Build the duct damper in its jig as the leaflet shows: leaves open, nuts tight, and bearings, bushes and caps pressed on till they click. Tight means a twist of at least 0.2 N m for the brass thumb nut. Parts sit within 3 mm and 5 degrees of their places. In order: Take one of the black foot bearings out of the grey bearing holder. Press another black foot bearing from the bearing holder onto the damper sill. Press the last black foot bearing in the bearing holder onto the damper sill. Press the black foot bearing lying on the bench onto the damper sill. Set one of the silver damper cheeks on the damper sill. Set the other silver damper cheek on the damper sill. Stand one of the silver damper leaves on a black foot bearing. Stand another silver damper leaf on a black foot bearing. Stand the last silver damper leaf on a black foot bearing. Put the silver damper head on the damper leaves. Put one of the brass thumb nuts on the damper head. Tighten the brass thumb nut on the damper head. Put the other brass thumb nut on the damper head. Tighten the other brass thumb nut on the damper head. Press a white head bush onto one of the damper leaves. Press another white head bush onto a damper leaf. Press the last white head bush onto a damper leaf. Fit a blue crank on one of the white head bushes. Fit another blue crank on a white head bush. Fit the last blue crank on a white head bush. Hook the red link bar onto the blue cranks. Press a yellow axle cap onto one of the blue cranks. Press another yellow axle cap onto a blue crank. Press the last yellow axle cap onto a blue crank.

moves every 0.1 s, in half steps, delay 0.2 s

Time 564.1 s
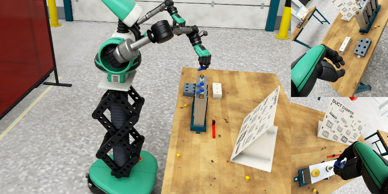C529 R581681666500600500563500422005t515533624i515562625m507545563r489543556l478541551e515614618 L551665780500600500427500569008t515464624i524442625m506442626r490460566l478461559e468663812

R496518495
R498514497500502500500
R499512498
hold
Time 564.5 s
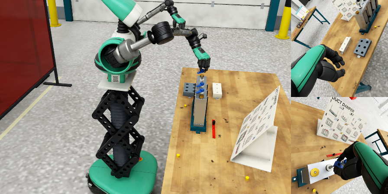C529 R580685665500600500562500422005t515533624i515562625m507545563r489543556l478541551e516615617 L551665780500600500427500569008t515464624i524442625m506442626r490460566l478461559e468663812

hold
hold
R500500500500498500500
R500502500
R500506500502498499500
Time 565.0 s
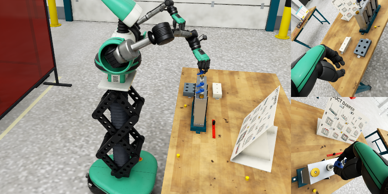C529 R580686665500600500562500422005t515533624i515562625m507545563r489543556l478541551e516616617 L551665780500600500427500569008t515464624i524442625m506442626r490460566l478461559e468663812

R501508502502496496500
R500508500
R500506500
R499506498e504512492
